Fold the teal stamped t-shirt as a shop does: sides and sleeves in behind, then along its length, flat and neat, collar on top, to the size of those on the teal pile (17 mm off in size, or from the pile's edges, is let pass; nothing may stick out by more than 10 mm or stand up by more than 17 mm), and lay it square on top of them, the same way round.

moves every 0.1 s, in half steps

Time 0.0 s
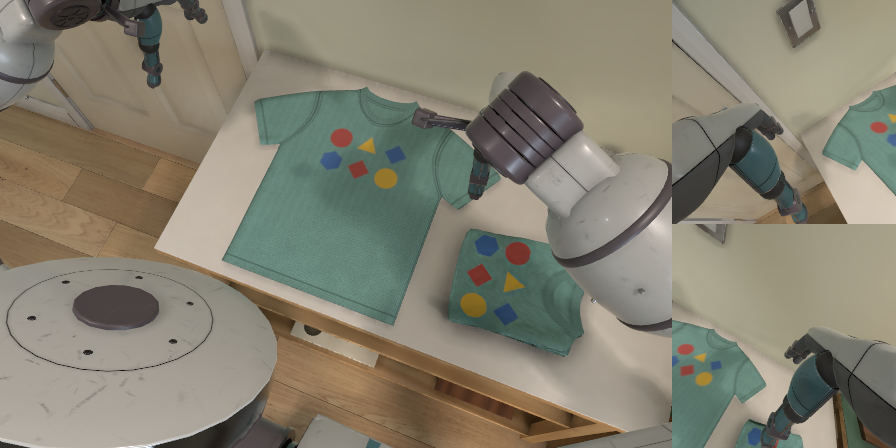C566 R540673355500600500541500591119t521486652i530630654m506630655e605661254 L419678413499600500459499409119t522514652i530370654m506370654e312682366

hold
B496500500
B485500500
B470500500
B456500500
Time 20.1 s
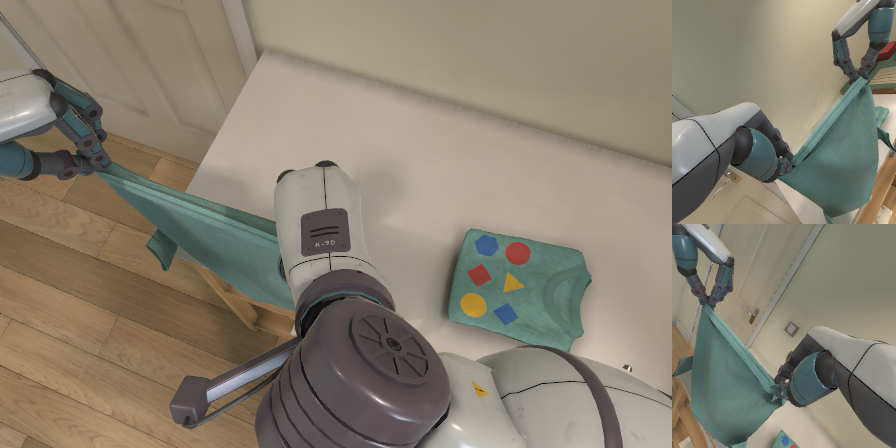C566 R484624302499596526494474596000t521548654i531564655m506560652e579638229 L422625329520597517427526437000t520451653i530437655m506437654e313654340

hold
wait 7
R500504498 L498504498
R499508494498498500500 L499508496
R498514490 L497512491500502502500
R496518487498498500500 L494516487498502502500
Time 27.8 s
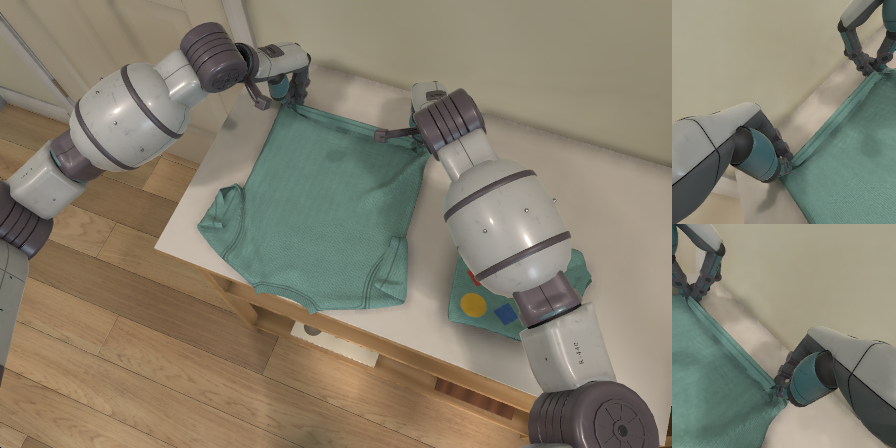C566 R523729395500600503507497600000t521548653i531564655m506560653e562689260 L461729421502600503434503425000t520451653i530437655m506436654e346703345

R505514507506500499500 L501514506505500497500
R503510505 L501510506505500497500
R501508504504500501500 L501508504
hold
hold
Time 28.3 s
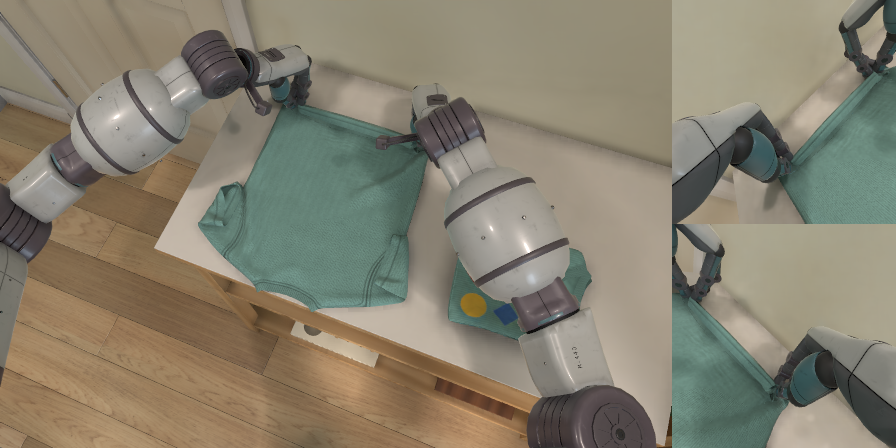C566 R524732396500600507507493599000t521548653i531564655m506560653e562691259 L462732422504600505434507425000t520451653i530437655m506436654e345705345

L500500502
hold
Rt505534484 Lt506466485m500510495
R502500500t504524490i498486494m500499499 L500500500500500498500t504477490i499514493m500503497
R502500502t502503497i499506499m500511501 L502500502t503498497i500494500m500492499
R504500503502500498500t501488500i499516500m500514501 L501500504502500498500t502512500i500490498m500486500
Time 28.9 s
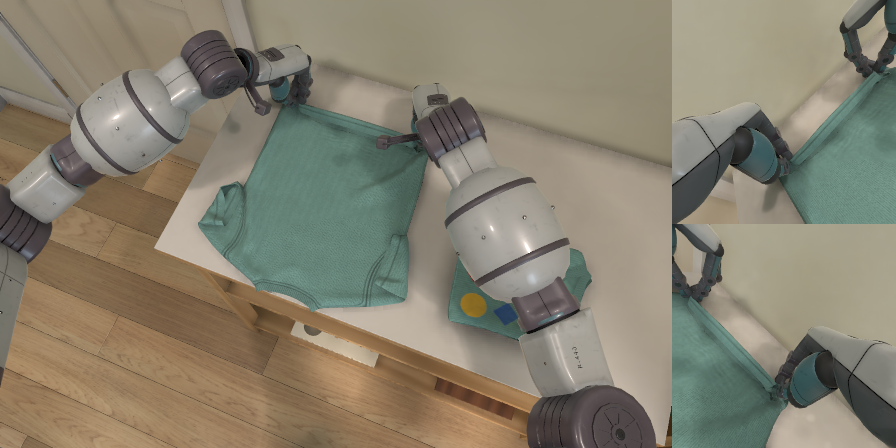C566 R524732397500600507507493599000t520549652i530567655m506566653e562691260 L462732423505600506434508425000t520451652i529433655m506432653e345705344

R503502505504500499500t501485500i500519501m500517501 L501500506505502497500t502516501i501484500m500483501
R503502505506500499500t500484501i500515500m500514501 L501502506505500497500t501517502i500483500
R503500507t500493500i500505500m500508501 L503500507503500496500t500507501i500490501m500495501
R503500505504500499500t500499500i500499499 L503500507503500496500i500497500
R503500505504502499500i500498500 L501500506503500496500t500499500i500502500
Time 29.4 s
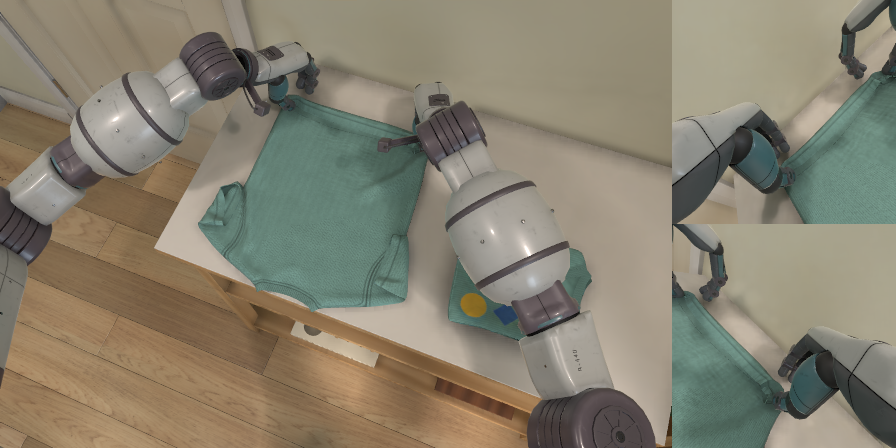C566 R525732398501599512507488599028t521534653i530582655m506582654e563692259 L463732425508599509434512426028t521466654i530417654m506418655e344706344

R501500504504502501500 L501502504503500496500
R501498504504500501500 Li500501500
hold
hold
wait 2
Rt500503500i500496500m500497500 L500500502502500498500t500496500i500503500m500504500
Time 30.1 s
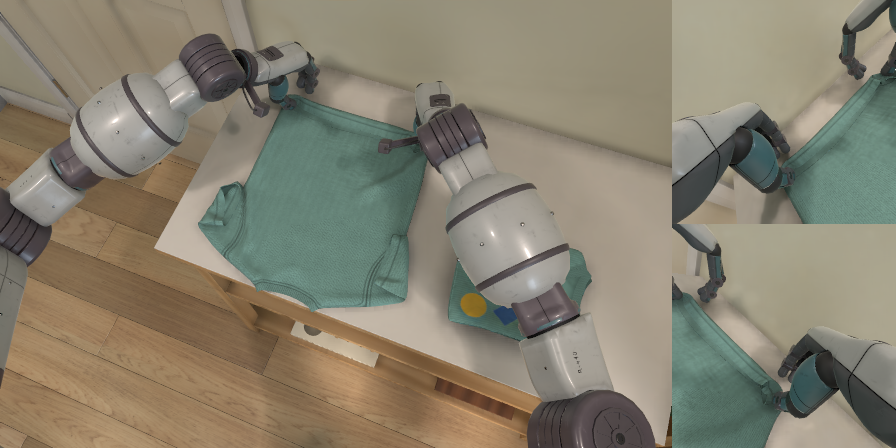C566 R525732399501599514508486599027t521534653i530581655m506582654e563693258 L463732425509599510434514426027t521466653i530419654m506419655e344706344

R500502500502498500500t500504500i500495500m500495500 Lt500494500i500504500m500505500
R502502500506498499500t500504500i500495500m500495500 L500500502505502497500i500504500m500505500
R504502501510498500500t500504500i500497500m500496500 L499500504507502495500t500497499i500501499m500501499
R504502503514496500500i500497499m500499499 L497502506507502493500t501488497i500508498m500504499
R505504505516496498500t501512497i500491498m500496499 L499500506509504491500t500499500i500502500m500501500
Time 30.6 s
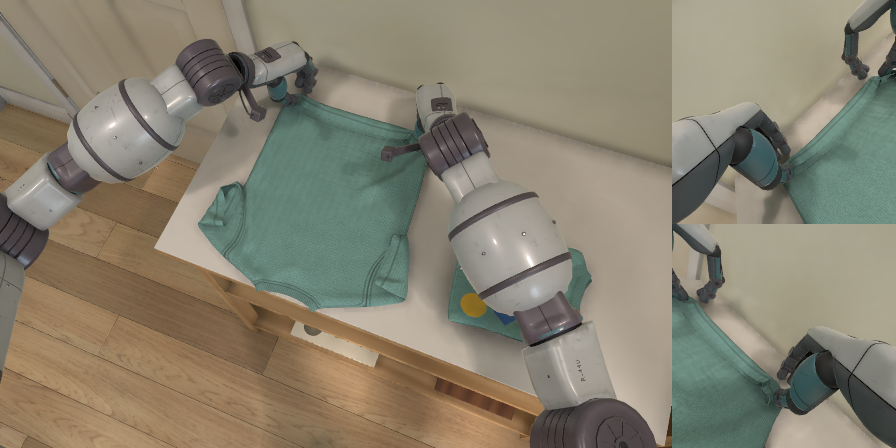C566 R526732399501598521505479598016t522540653i530575655m506576654e564695255 L463732426513598514434520427014t522458653i530424654m506424654e342708342

R505504505514496498500t500501500i500499500m500499500e509510481 L501502506512504490500t500493498i500504499m500503499
R507502507512496500500t500505499i500498500m500498500 L501502508512504490500t501487495i500508497m500505498
R507500507512494500500t499495502i500505501m500501501 L499500510509506491500t499504501i500498501m500499501
R507500507512494500500 L500500510507506491500i500496502
R507500507510496500500 L502500510507504491500
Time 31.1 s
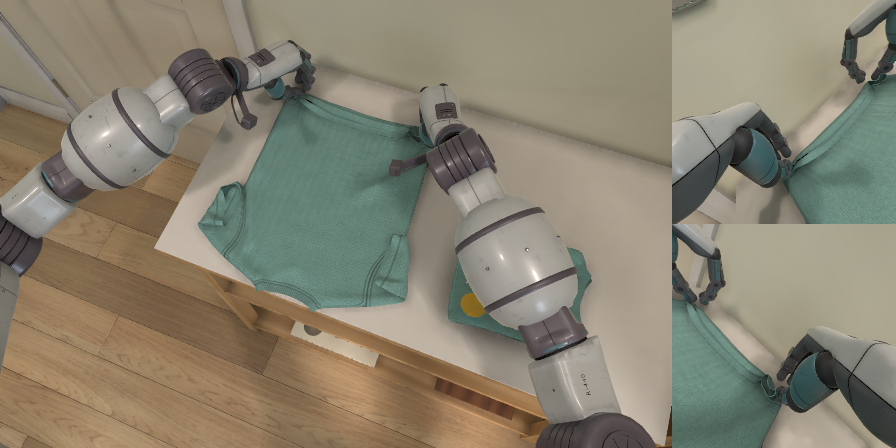C566 R527732402501595533501467595012t521542653i530574654m506575654e566698251 L463732429522595523433532433008t521455652i530427654m506426654e338711340

R507500509510496501500 L502498510507504491500m500499500
R505500509512496502500 L500498510507504491500
R507500507512496500500 L501500508507504491500
R507500507510496500500 L503500509507504491500
R507498507510496500500 L503500509507504493500
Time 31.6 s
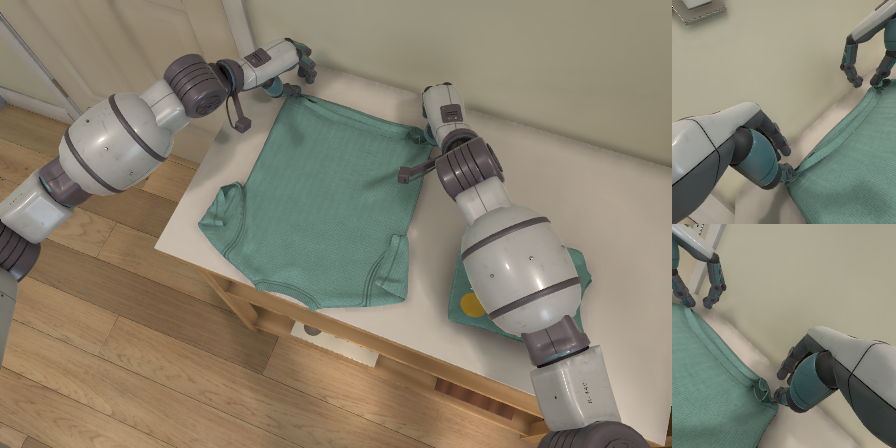C566 R529732404499591542497458591014t521541654i530575655m506575655e566701249 L464731432531591528433542438014t521459653i530425654m506425654e336714338

R507500509510496500500 L502500510507504493500
R507500509510496501500 L502500510507506493500
R507500509508496501500 L502500510505506493500
R507500507508494501500 L502500510505506493500
R507500507508494501500 L503500509505506493500e496494501
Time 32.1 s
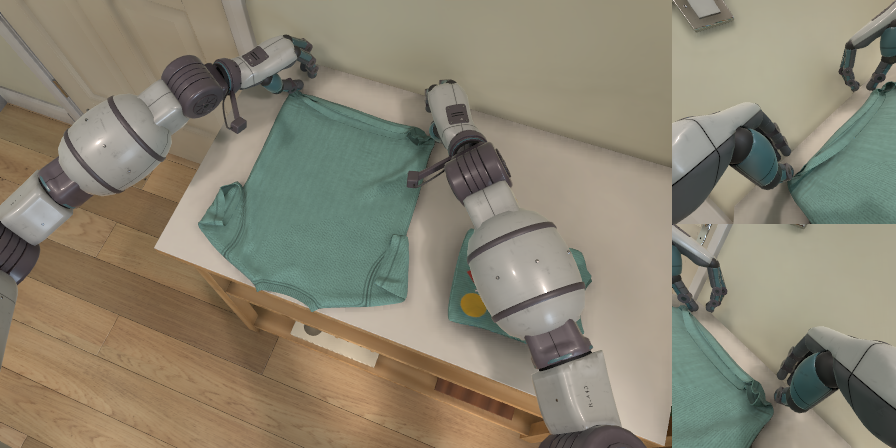C566 R530731407496587549493451587014t521541654i530575655m506575655e566702248 L465731435538587532433549445014t521459653i530425654m506425654e336714338

R507500509508496501500 L503500509505504493500
R505500509508496501500 L502498510505504493500
R505500509508494499500 L502500510505506495500
R507500507508494499500 L502498510505506495500
R507498507508496501500 L500500510505504495500
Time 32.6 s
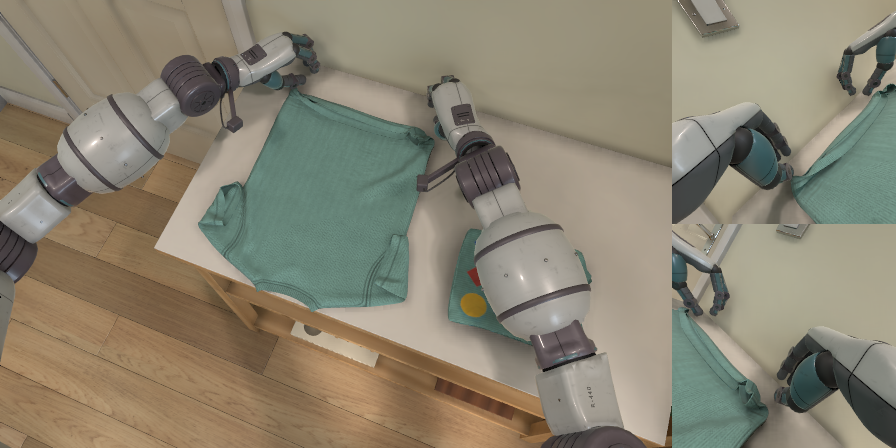C566 R532731409493583555489445583014t521541654i530576655m506575655e566702248 L466731438544583533433556450014t521459653i530425654m506425654e335713338

R505500507506496501500 L501500508503502494500
R503500505504496501500 L501500506503502496500
R502500502504498501500 L501500504502502498500
R502500502 L500500502502502498500
hold
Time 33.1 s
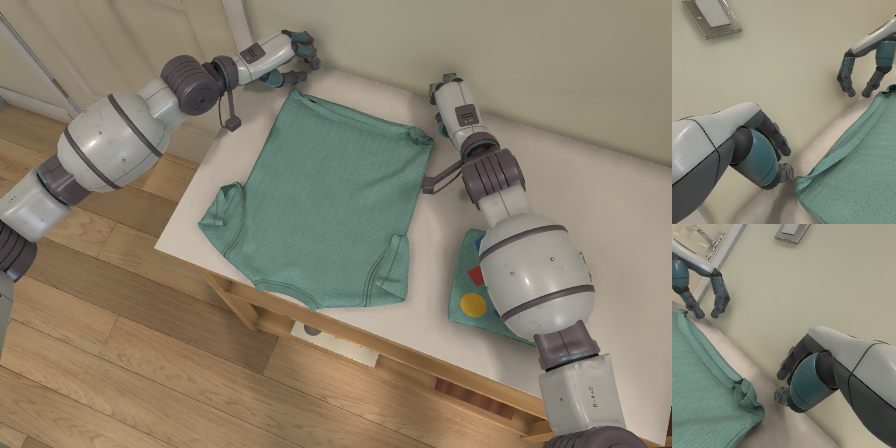C566 R533731411491581558488441580014t521541654i530575655m506575655e567702248 L467731439548581535434559453014t521459653i530425654m506425654e335713338

hold
hold
R498498498 L500496498498500502500
R498494498498502500500 L500494498
R496490497494504499500 L501490494497498504500
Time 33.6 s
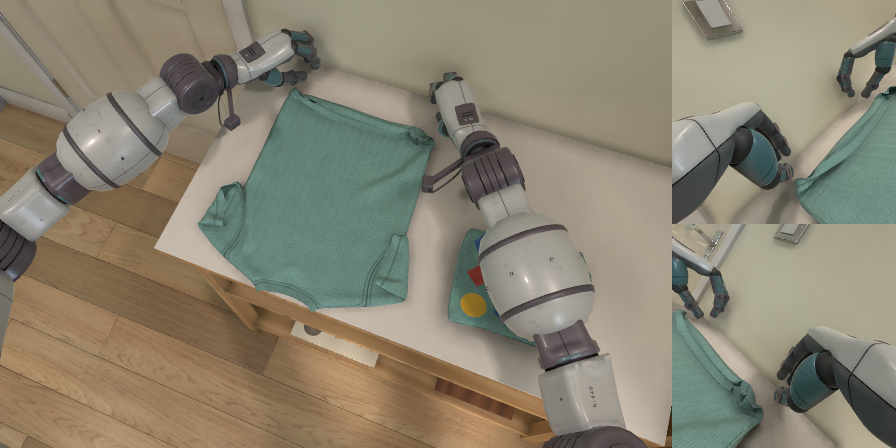C566 R533730410492582557489442581014t521541654i530575655m506575655e566702247 L467730439547581534434558453014t521459653i530425654m506425654e335712338

R493486495492506501500 L499488492495498505500
R491482493492508501500 L500480488493498507500
R491480493490510499500 L500478486493496509500
R489478490488510498500 L503478482492494511500
R488476488486512500500 L503480480490496513500
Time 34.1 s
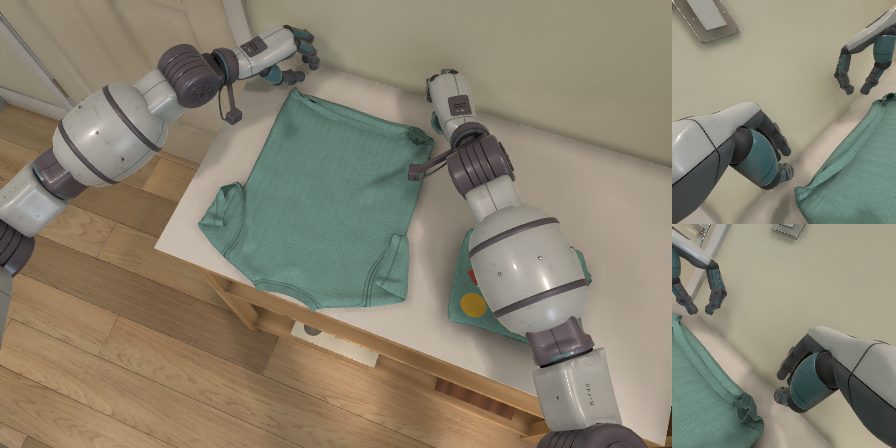C566 R530725408497587550495450587014t521541654i530576655m506575655e566701249 L467725435539587530431549446014t521459653i530425654m506425654e336710339

R486482486484514500500 L503486478490496515500
R484490485484516500500e498484516 L504492476490494515500
R482494483484518502500e496486516 L506496475490494513500
R478494483482518501500 L506498473490494513500
R476498482481518503500 L509500469488494512500
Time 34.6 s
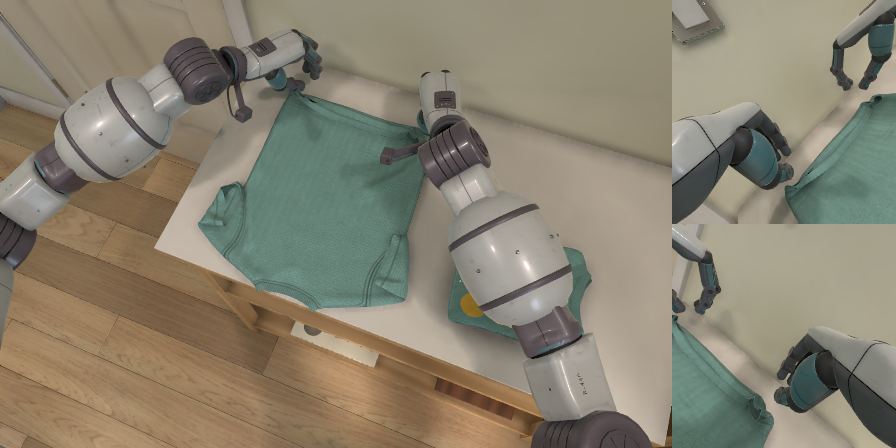C566 R526723403503593536510464593014t521541654i530576655m506575655e565698253 L467724427527594523429535438014t521459653i530425654m506425654e338706342

R477498480481518503500 L511498467488494512500
R477498480482520501500 L511498469490494513500
R475496480482520501500 L511498467490494513500
R477498480481518503500 L509500469488494512500
R480500483481518503500 L508500471488494512500
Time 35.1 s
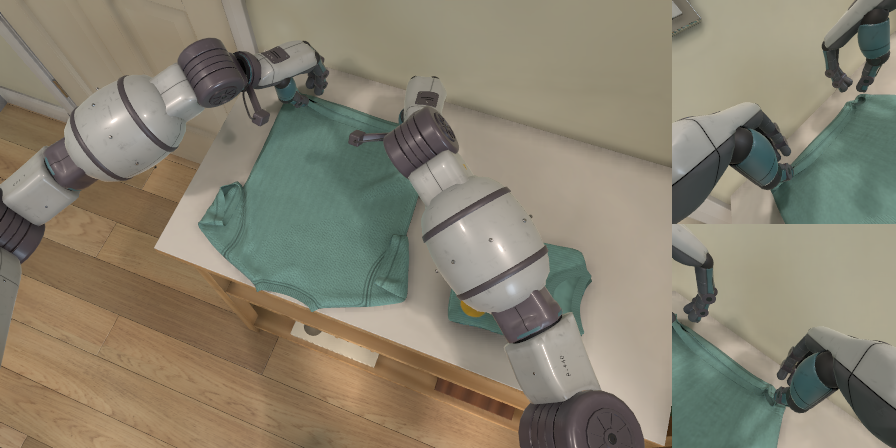C566 R520723397505598519528480594014t521541654i530576655m506575655e561696259 L469724419515598514430520431014t521459653i530425654m506425654e342704344

R480504485483518504500 L510500471490494511500
R480506483487516504500 L508504471490494511500
R482512483487514504500 L504510472490494511500
R484518483489512504500 L504514472491496509500e511492506
R486524486489512504500 L506520475491496509500
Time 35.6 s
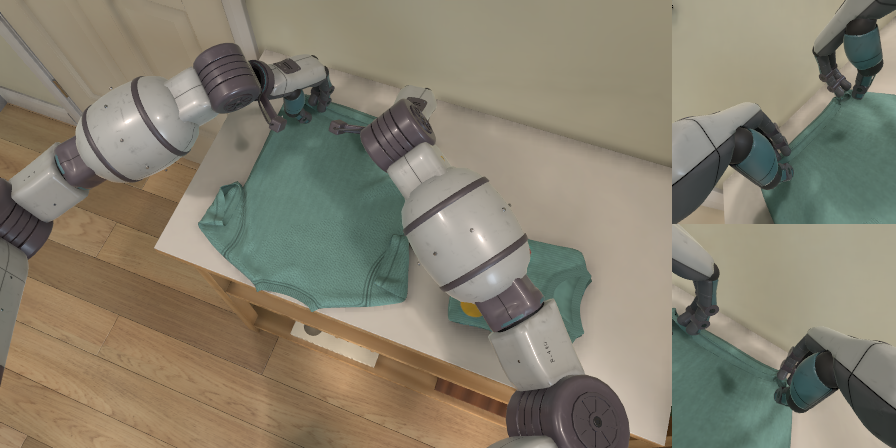C566 R515726392502600507542492590014t521541654i530576655m506575655e558696264 L471726411506600506433508426014t521459653i530425654m506425654e347702346

R490528488489514504500 L505522479491494509500
R493524495491512503500 L504524486493496507500
R496520497494508501500e492498511 L501520494495496505500
R498516500496504501500 L500518498
R500514500 L500514500
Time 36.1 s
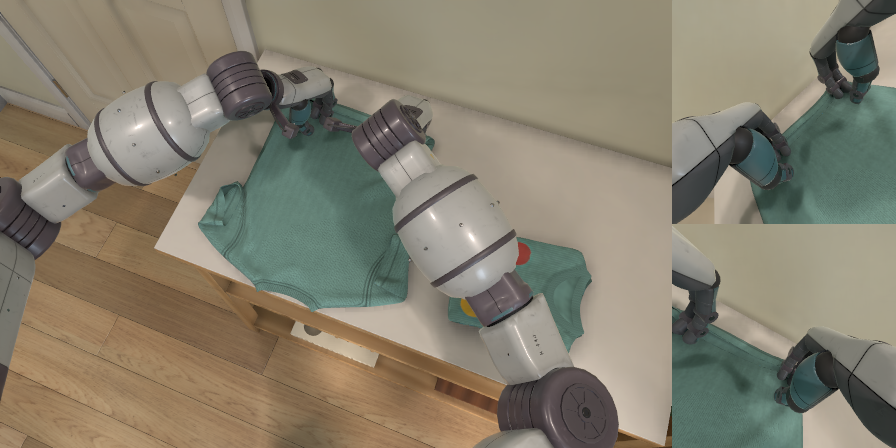C566 R514732390500600501549499587014t521541654i530576655m506575655e555698266 L471732408501600501435501424014t521459653i530425654m506425654e349703346

R500510500 L500512500
R500506500 L500506500
R500504500 L500502500
hold
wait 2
L500502500
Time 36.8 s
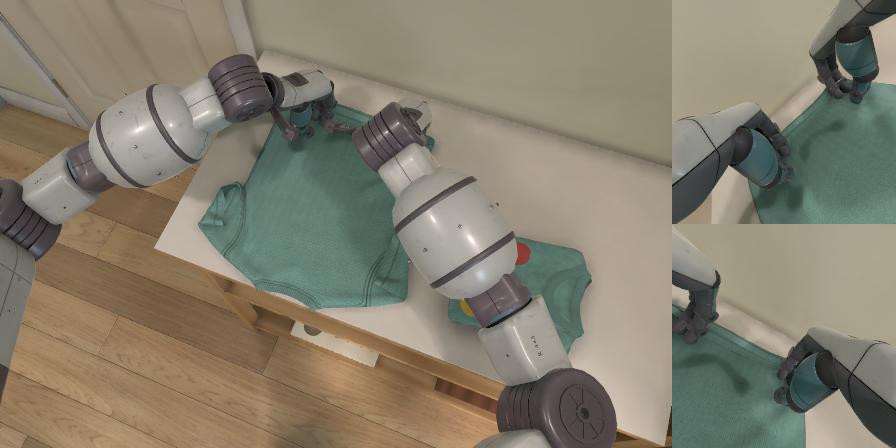C566 R514733390500600501549499587014t521541654i530576655m506575655e555698266 L471733408501600501435501424014t521459653i530425654m506425654e349704346

R500502500 L500504500
R502504500 L500504500
R502506500 L500504500
R500506500 L500504500
L500504500
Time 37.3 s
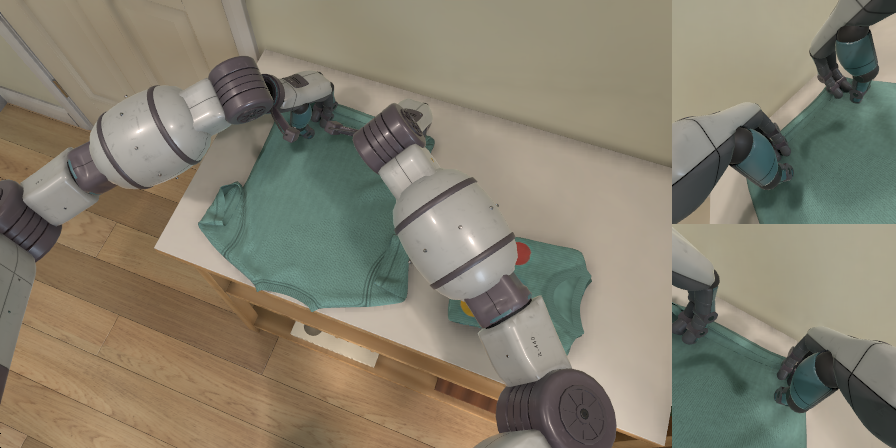C566 R514734390500600501549499587014t521541654i530576655m506575655e555699266 L471734408501600501435501424014t521459653i530425654m506425654e349704346

R500504500 L500504500
R500506500 L500506500
hold
Rt500500499 Lt501500500
hold
Ri500499500
hold
Rt501500500
hold
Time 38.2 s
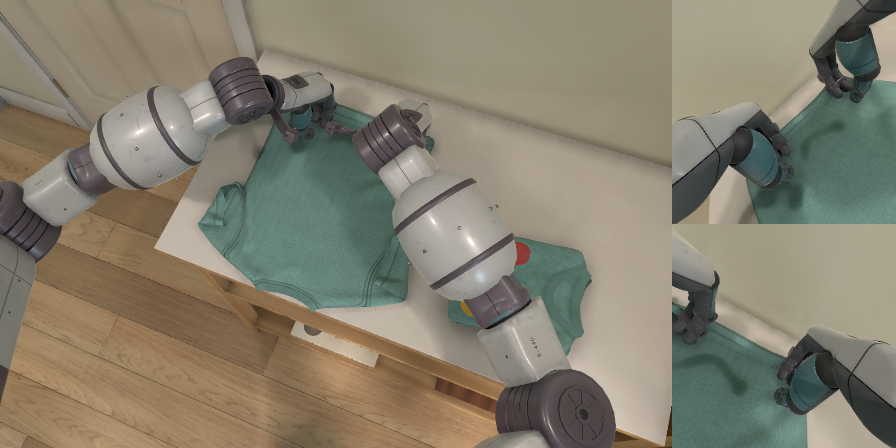C566 R514734390501600501549499587014t521541653i530575655m506575655e555699266 L471734408501600501435501424014t521459653i530425654m506425654e349705345

hold
Rt500495500i500505500m500505499 L502504502t501505500i500496500m500496500
R501506504t500490500i500510500m500510499 L503504505t501510500i500493500m500493500
R503506507t500485501i500514500m500515500 L503504505t501514500i500490500m500490500
R503504507t501482501i500518500m500518500 L505504505t501518500i500489500m500489500
R503504507t501479500i500520499m501518499 L505504505t500520500i500488500m500488500
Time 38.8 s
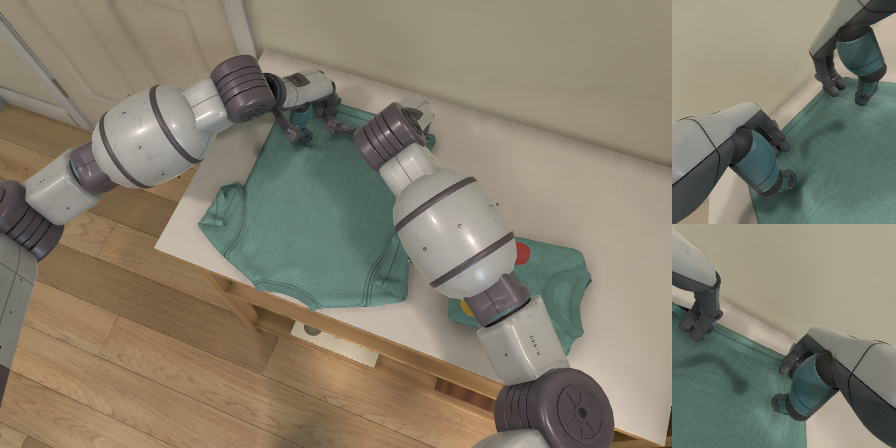C566 R514735391500600501549499587043t522527653i530590654m506592654e555699266 L472734409501600501435501424038t522473653i530414654m506414654e350705346

R505506507t501478499i499521499m501518499 L505506505t500521499i500488500m500488500
R503504505t500478499i499520499m501517499 L503504505t500521499i500488500m500488500
R503504505t500480499i500516499m500513500 L503504505t500520498i500489500m500489500
R503504507m499506501 L505504505t500515499i500492500m500491500
R503504507t500508500i500494501m499498501 L505504505t499508499m500493500
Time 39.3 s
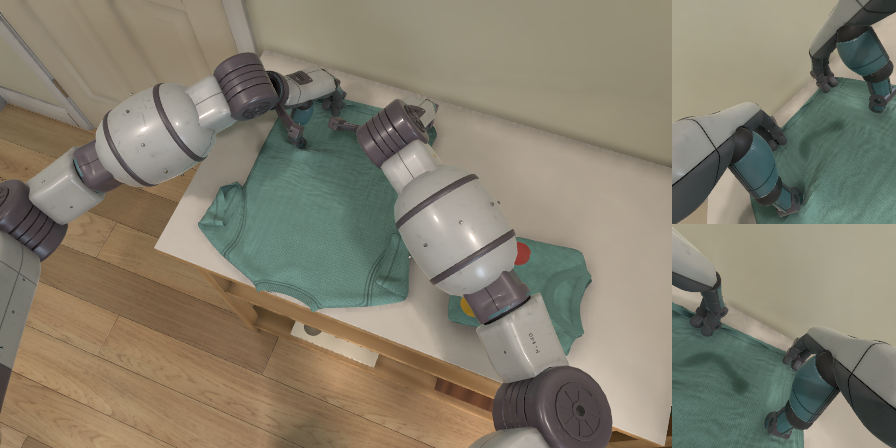C566 R515735393500600501549499587090t522501652i530613653m506610653e554699267 L473735410501600501435501424078t522497651i530398654m506398654e352705346

R503504507t500529500i500480501m500490501 L505504505t499493502i500507500m500503500
R503504507t501542496i500470499m500486500 L503504505t500475501i500516498m500509499
R503504507t502536495i500476498 L503504505t502463499i500524497m500513499
R503506507i500484498m500488499 L505506507t502465496i500519496m500511498
R503504507t500507499m500491499 L505506507t501479496i500513498m500511499
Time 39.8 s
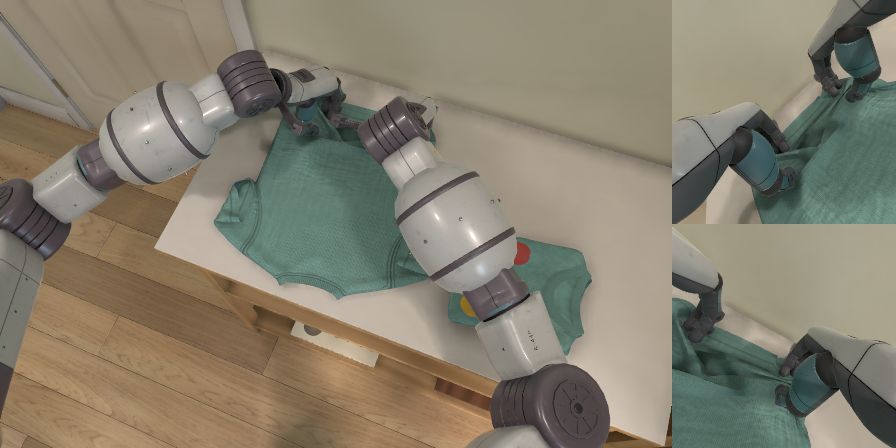C566 R516735394501600501549499587021t524546648i529581652m506593653e553699267 L474735411501600501435501424025t523462650i530421651m506411652e353705346

R503504507t499496502i500498500m500493500 L503504505500500500500t500493499i500507500m500511500
R503504507t499492503i500501501m500496501 L503502505t499505502i500502502m500507501
R503502505t499492503i500503502 L505502505t499508502m500505501
R503504505t499493503 L505504505t499507502i500500501m500504501
R503506507t499495502m500499501 L505504505i500500501
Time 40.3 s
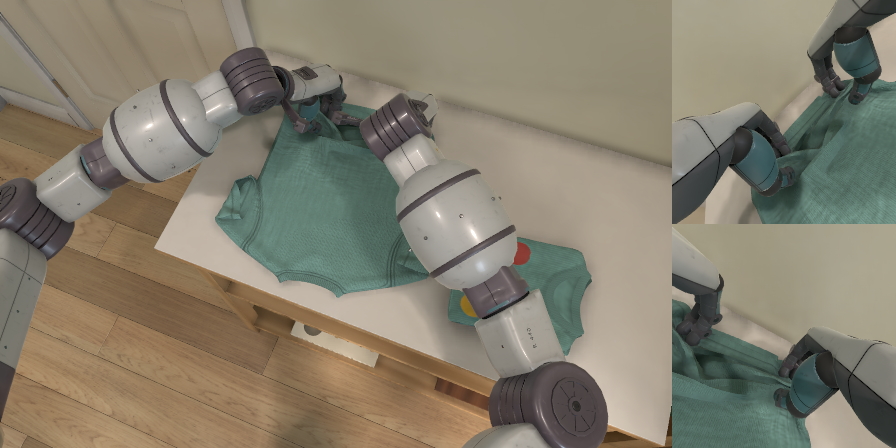C566 R517735395501600501549499587025t522539652i529581653m506587653e553699268 L475735412501600501435501424021t522465652i530426653m506422653e355704346

R503506507 L503506505t499504501i500499501m500502501
Rt500496501 Li500500501m500501501
Lm500501501
hold
Rt500496501 Lt500502501i500499501
R502504500i500501501 L500504500
R502502500 L500500500
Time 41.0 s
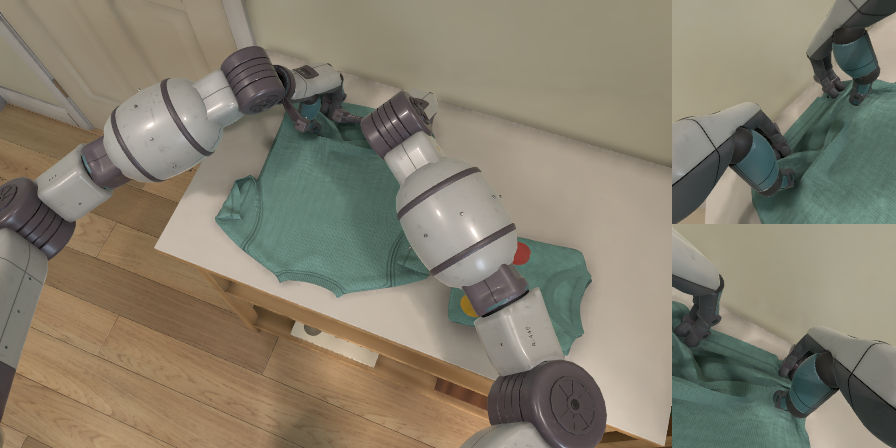C566 R517735396500600501549499587027t522536652i529582654m506586654e552698269 L476735413501600501435501424022t522468653i530426654m506424654e355704347

R502500502 L500500502m500501500
R502500502 L501500504i500501500m500502500
R501500504 L503500505t500499500
R503500505 L503502505
R503500505 L503502505
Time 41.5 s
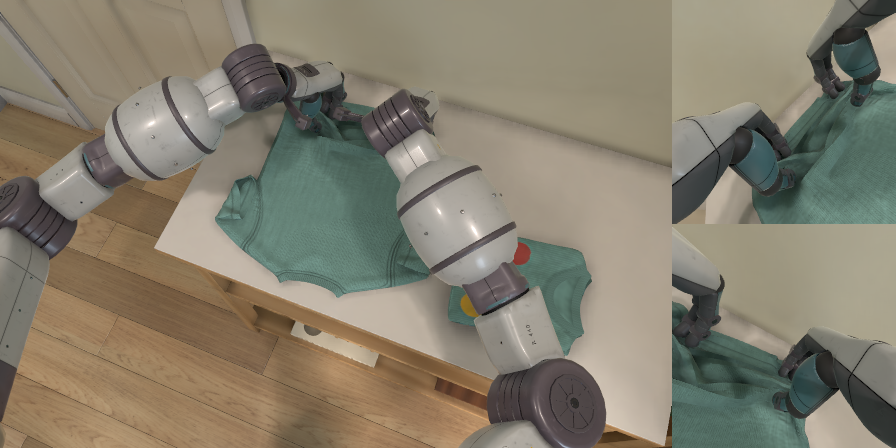C566 R518734397500600501549499587031t522533653i529582655m506586654e552698269 L476734413501600501435501424022t522468653i530427654m506426654e356704347

R503502505 L503500505
R503502507 L504500503
L504502503
R503502505 L503502505m500501500
R503502505 L503500505
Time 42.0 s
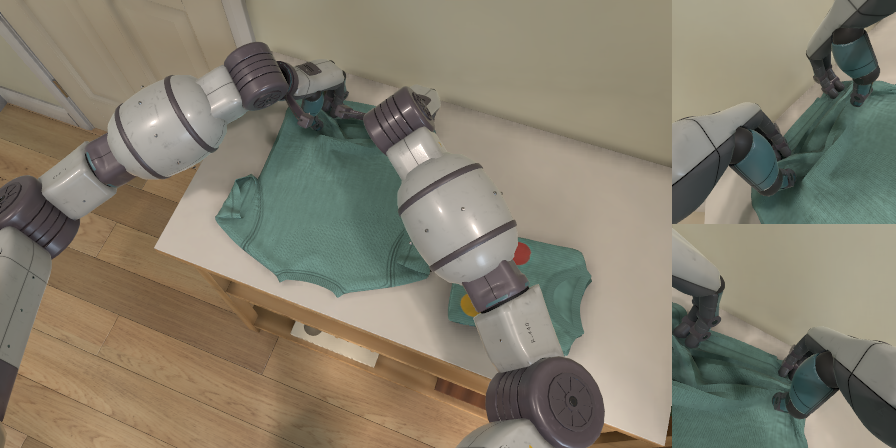C566 R518734398500600501549499587031t522533653i529582655m506586654e552698270 L477734414501600501435501424021t522468653i530427654m506426654e357704347

R503500507 L505500505
L505502505
R501502504 L503502505
R503502505 L503500505
hold
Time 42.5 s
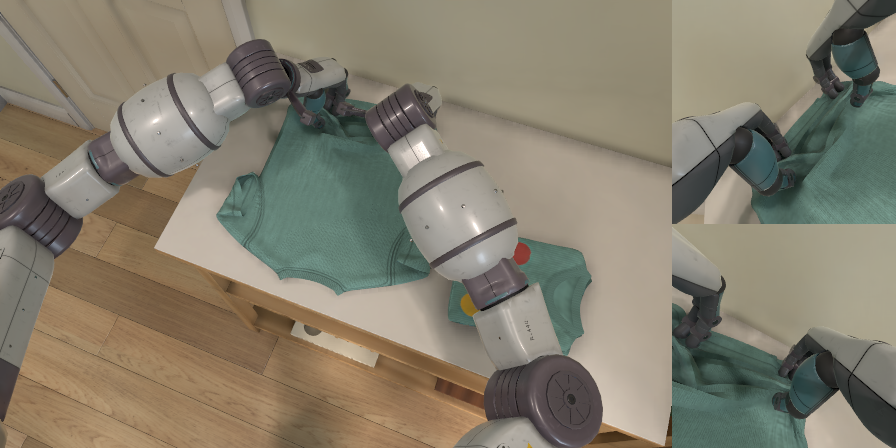C566 R519734399500600501549499587031t522533653i529582655m506586654e551698270 L478734415501600501435501424021t522468653i530427654m506427654e359704347

R502502502
hold
hold
R500496500t500503499i500498499m500499500 L500496500t499499500
R500488500502498498500t501513497i500492498m500496499 L500490500502502498500t499498500i500498500m500498500
R498478498505496497500t502524493i500485496m500492498 L498480498505502497500t500497500i500495500m500495500
